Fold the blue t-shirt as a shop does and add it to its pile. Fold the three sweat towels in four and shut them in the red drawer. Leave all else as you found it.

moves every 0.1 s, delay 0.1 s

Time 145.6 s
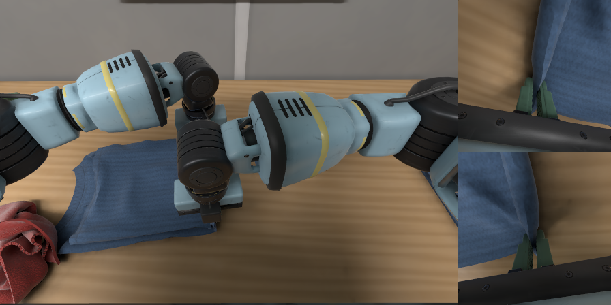C552 R492613295500600500599500514008e568550300 L485612340500600500401500486009e420556299 E500552

R495480499 L494477500
R493472498500499500500 L493471499
R493468498 L493469498
R493468498e494480501 L493469499
R494469499e494480500 L494469499e494482500
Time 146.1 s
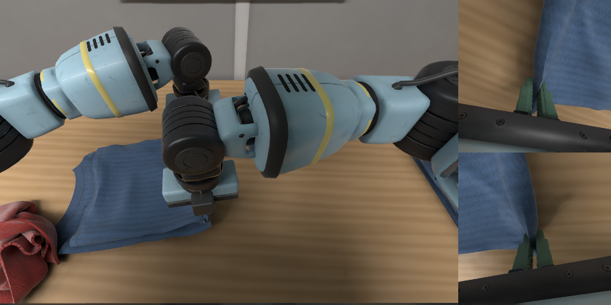C552 R489600294500600500599500515007e565542301 L481599339500600500401500486009e416549298 E500552

R495469499e495482500 L495469499e496481500
R496468500e495482499 L495468500
R496469500 L495469499
R495469499 L495469500
R495469498 L495470499
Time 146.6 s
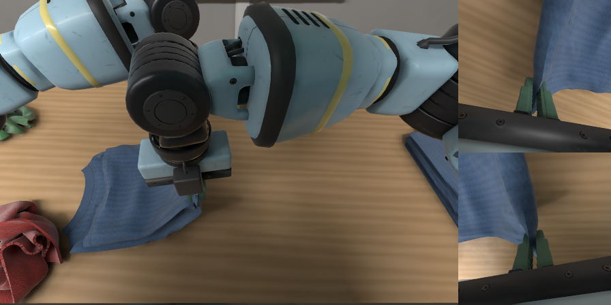C552 R486583294500600500599500515007e562533300 L478582339500600500401500486009e414540298 E500552

R495468499 L495469500e499481499
R496470500 L496470500e498474497
R497475500 L497475500e499478497
R497481499 L498481500
R499492500 L499492500
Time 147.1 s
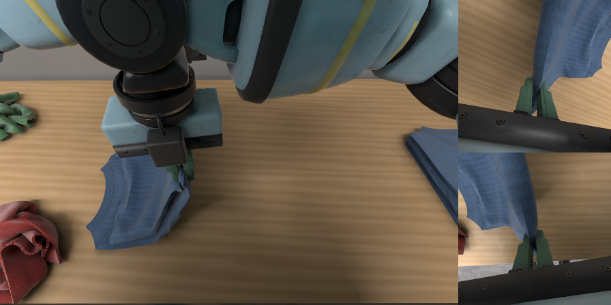C552 R483567293500600500599500515007e559525299 L476567339500600500401500486009e414530297 E500552

hold
R500500500 L500500500
hold
hold
R500499500 L500499500
R500495500e499499500 L500495500e502503501
